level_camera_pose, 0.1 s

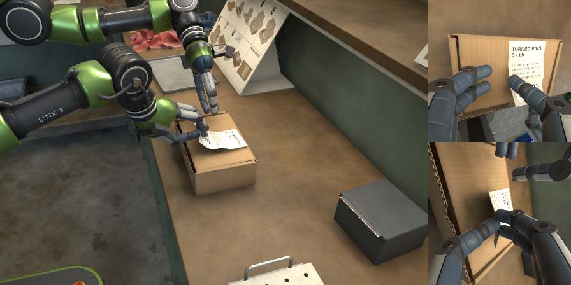R -35 444 641, 71 57 41, 59 -80 8, 0, tips 0 -8 143, 12 2 145, -12 4 145. L -7 438 730, 23 92 -32, 20 -37 -91, 20, tips 0 19 146, 12 -18 147, -12 -18 146. Base. Camera 554, 0 60 80, 100 0 0
R491611410571557541559420508000t500500500i500500500m500500500 L498609432523592468520463409020t500500500i500500500m500500500 B500500500

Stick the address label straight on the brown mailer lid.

R491611410566564540566426509000t500521488i500478486m500479487 Li500500499
